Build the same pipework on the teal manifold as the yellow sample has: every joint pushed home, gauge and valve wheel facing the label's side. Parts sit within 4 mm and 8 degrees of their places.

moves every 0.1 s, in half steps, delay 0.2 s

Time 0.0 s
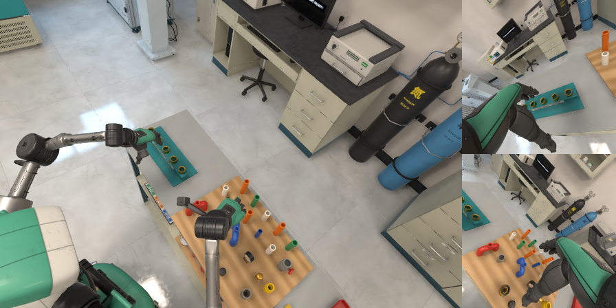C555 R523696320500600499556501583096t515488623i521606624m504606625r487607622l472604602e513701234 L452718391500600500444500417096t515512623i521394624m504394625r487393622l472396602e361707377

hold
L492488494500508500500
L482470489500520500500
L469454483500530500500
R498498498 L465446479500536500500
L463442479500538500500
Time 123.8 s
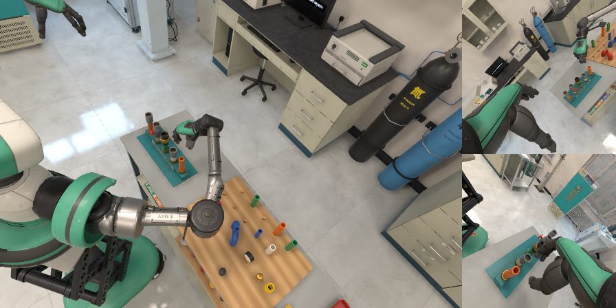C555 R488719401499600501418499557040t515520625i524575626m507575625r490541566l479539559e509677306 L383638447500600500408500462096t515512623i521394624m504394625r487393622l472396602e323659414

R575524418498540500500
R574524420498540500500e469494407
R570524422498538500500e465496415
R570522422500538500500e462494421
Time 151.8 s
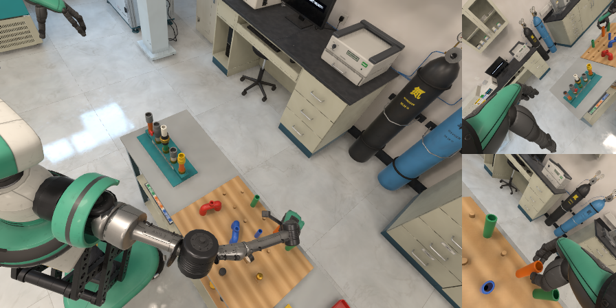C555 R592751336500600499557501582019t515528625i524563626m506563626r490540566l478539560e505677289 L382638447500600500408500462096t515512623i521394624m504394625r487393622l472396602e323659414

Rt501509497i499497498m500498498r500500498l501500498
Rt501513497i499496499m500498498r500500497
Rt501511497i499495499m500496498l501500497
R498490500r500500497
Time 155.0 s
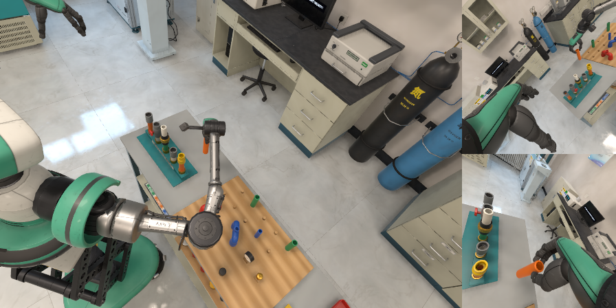C555 R500713412501600500493500600017t514530624i523563625m506562625r490543556l478542551e509678305 L382638447500600500408500462096t515512623i521394624m504394625r487393622l472396602e323659414

R390506511500486502500
R402512505500488502500
R418514503500490500500
R442516502
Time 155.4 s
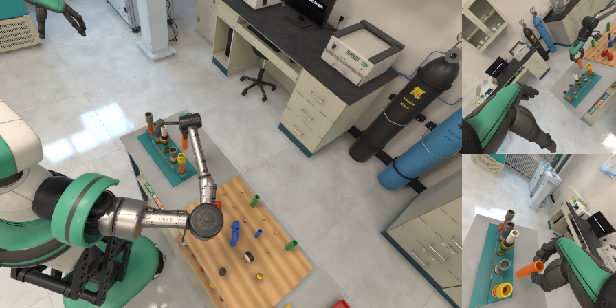C555 R476715415500600500483500598017t514530624i523563625m506562625r490543556l478542551e509680312 L382638447500600500408500462096t515512623i521394624m504394625r487393622l472396602e323659414

R468520501500496500500
R488518500
hold
R500502498
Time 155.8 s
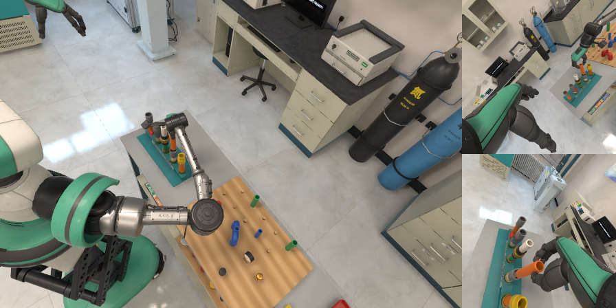C555 R470719415500600500480500598017t514530624i523563625m506562625r490543556l478542551e509681315 L382638447500600500408500462096t515512623i521394624m504394625r487393622l472396602e323659414

hold
hold
hold
R500502500
R500504500
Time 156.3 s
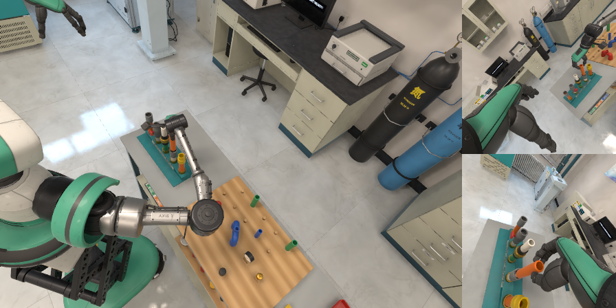C555 R470719415500600500480500598017t514530624i523563625m506562625r490543556l478542551e509681315 L382638447500600500408500462096t515512623i521394624m504394625r487393622l472396602e323659414

R498506500
R498506500
R498508500502500502500
R500508500
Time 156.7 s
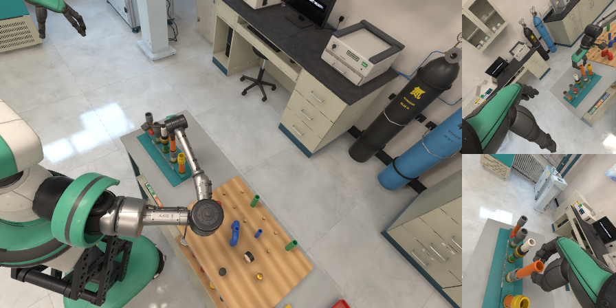C555 R470720415500600500480500598017t514530624i523563625m506562625r490543556l478542551e509682315 L382638447500600500408500462096t515512623i521394624m504394625r487393622l472396602e323659414

R500510500
R500512500
R500512500
R500510500
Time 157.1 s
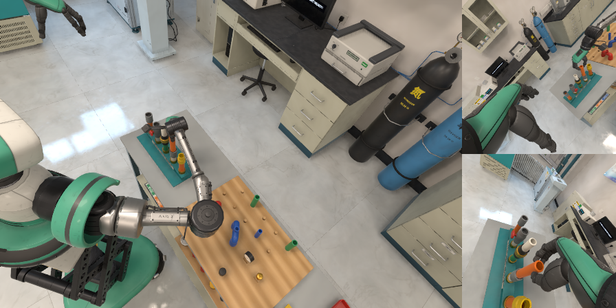C555 R470722415499600501480499598017t514530624i523563625m506562625r490543556l478542551e509682314 L382638447500600500408500462096t515512623i521394624m504394625r487393622l472396602e323659414

R500510500
R500510500
R500510500
R498512500
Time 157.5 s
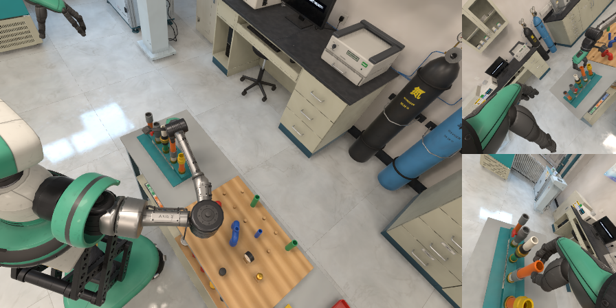C555 R470724416499600501480499598017t514530624i523563625m506562625r490543556l478542551e509682314 L382638447500600500408500462096t515512623i521394624m504394625r487393622l472396602e323659414

R498512500
R500510500
R500506500
R500504498
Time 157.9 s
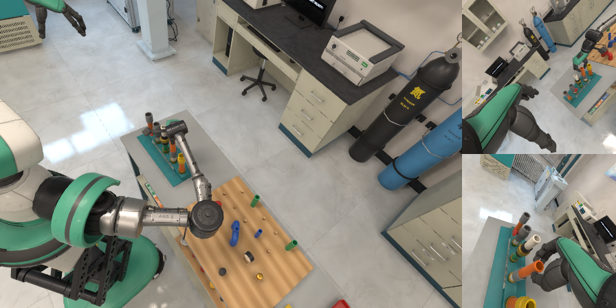C555 R470726416499600501480499598017t514530624i523563625m506562625r490543556l478542551e509683314 L382638447500600500408500462096t515512623i521394624m504394625r487393622l472396602e323659414

Rt502511497i499494498
hold
hold
R500502500t501505499i500497499m500498499
R500500500t499500500i500500501m500499500
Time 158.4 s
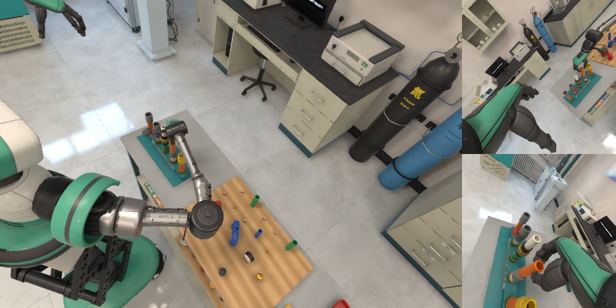C555 R470727416499600501480499598018t514530624i524563625m506562625r490543556l478542551e509683313 L382638447500600500408500462096t515512623i521394624m504394625r487393622l472396602e323659414

Rt500499500i500501500m500501500
Rt500499500i500502500m500502500
Rt500498500m500503500
R500498500t500497500i500503500m500503500
R500484500t501495500i500506500m500506500r500499504l501498503
R500466498m500506500l500499503
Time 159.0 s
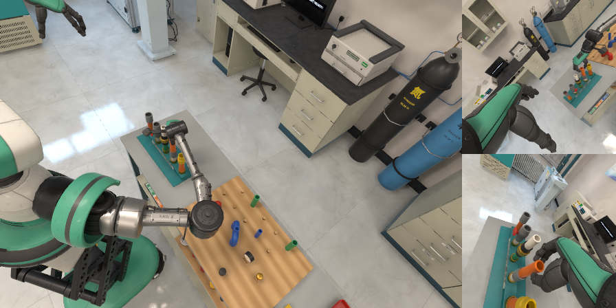C555 R470727416499600501480499598023t514527624i524565625m506565625r490543556l478542551e509683314 L382638447500600500408500462096t515512623i521394624m504394625r487393622l472396602e323659414

R502444498t501497500r500498507l501498506
R506430494t500499500i500501500m501501500l500499504
R519414483500502500500r500501503l500500503
R535412471498504500500r500500502l500500502
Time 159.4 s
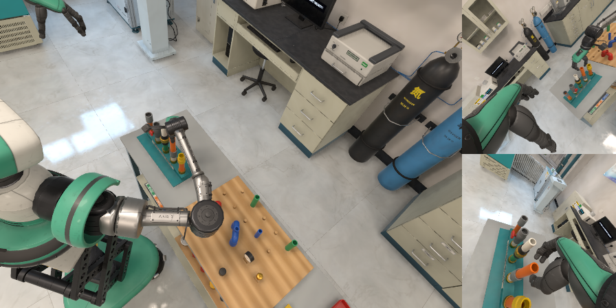C555 R470717415499600501480499598033t515523624i524571625m506571625r490541562l478540556e509681314 L382638447500600500408500462096t515512623i521394624m504394625r487393622l472396602e323659414

R557432452498506500500r500500502
R574464436500508500500r500499503
R584496427500510500500r500499501l501500501
R586514425498510500500r500499501e479478403
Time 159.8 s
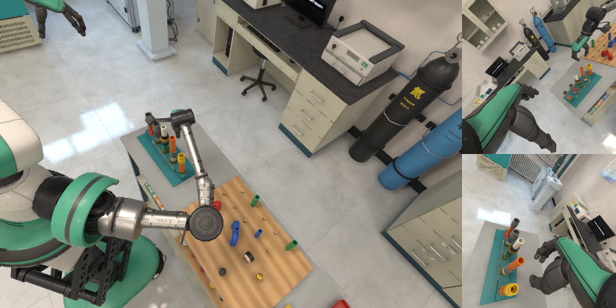C555 R481704407500600501484499599033t515523624i524571625m507571625r490541565l478540558e509676303 L382638447500600500408500462096t515512623i521394624m504394625r487393622l472396602e323659414

R584528427498510500500e471482407
R584534431500510500500l500499501e467486413
R582542431498510500500
R582542431498510500500
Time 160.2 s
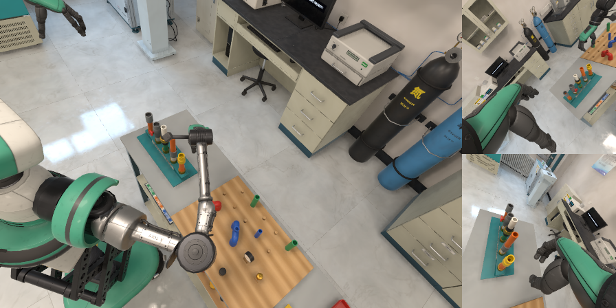C555 R498708392500600501491499600033t515523624i524571625m507570625r490540566l479539559e503672284 L382638447500600500408500462096t515512623i521394624m504394625r487393622l472396602e323659414

R582544429498510500500
R582544431500512500500
R582544431500512500500
R580546431498512498500
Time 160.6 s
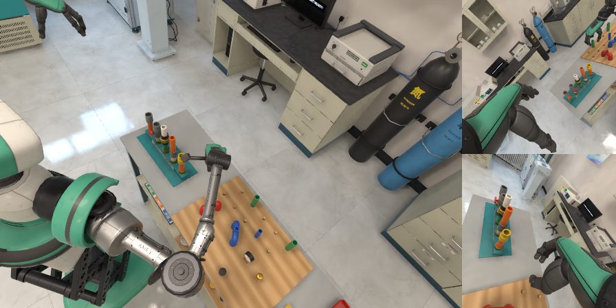C555 R515717378499600500499500600033t515523624i524571625m507570625r490540566l479539560e496669272 L382638447500600500408500462096t515512623i521394624m504394625r487393622l472396602e323659414

R580546431498512498500e481506475
R580546433500510500500
R580546433500510500500
R580548431498510500500
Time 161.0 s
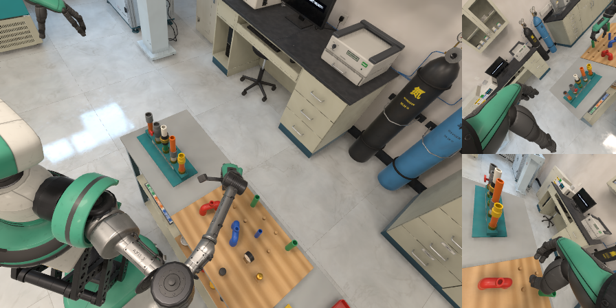C555 R531726364500600500507500600033t515523624i524571625m507570625r490540566l479539560e492670267 L382638447500600500408500462096t515512623i521394624m504394625r487393622l472396602e323659414

R580548431498512500500
R580546433500510498500
R580546433500510498500
R580546433500510498500
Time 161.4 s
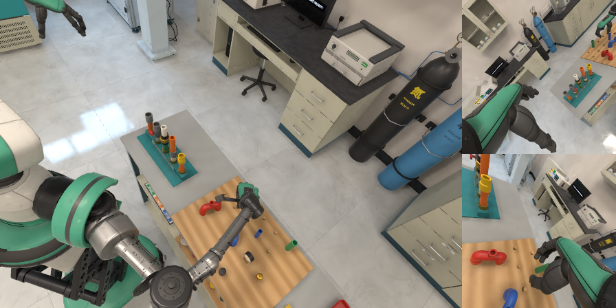C555 R547736350499600500514500599033t515523624i524571625m507570625r490540566l479539560e491672266 L382638447500600500408500462096t515512623i521394624m504394625r487393622l472396602e323659414

R576544436498508500500
R570540440498508500500
R558532450
R547526459500504498500
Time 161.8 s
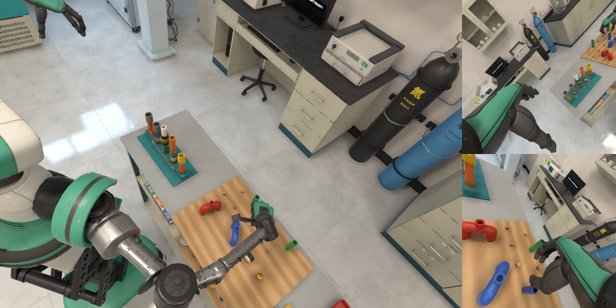C555 R563745337499600499520501598033t515523624i524571625m507570625r490540566l479539560e494676268 L382638447500600500408500462096t515512623i521394624m504394625r487393622l472396602e323659414

R529524475
R514522488500502498500
R502514498
hold
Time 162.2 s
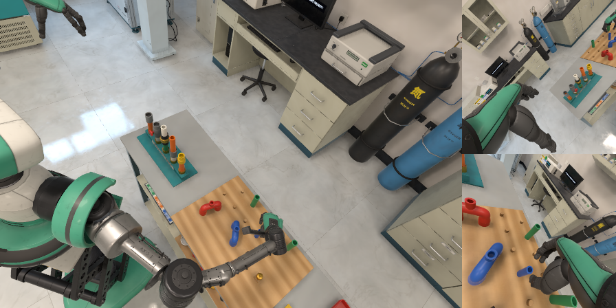C555 R570750331499600500521500598033t515523624i524571625m507570625r490540566l479539560e496679271 L382638447500600500408500462096t515512623i521394624m504394625r487393622l472396602e323659414

R500500500
hold
hold
R500510502
R500522504t500502500i500498500m500498500
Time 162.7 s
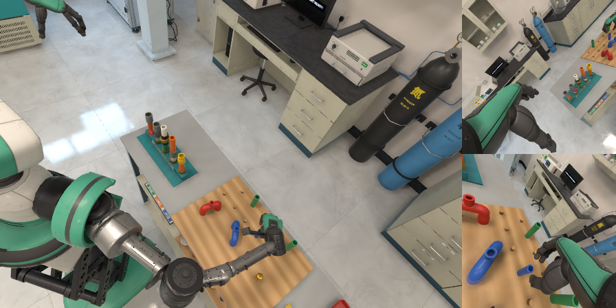C555 R570751331500600500522500598033t515523624i524571625m507570625r490540566l479539560e496679271 L382638447500600500408500462096t515512623i521394624m504394625r487393622l472396602e323659414

R500532504t500504500i500496500m500496500
R500538502t500504500i500496500m500496500
R500534500500500502500t500504500i500496500m500496500
R500526500t500503500i500496500m500496500
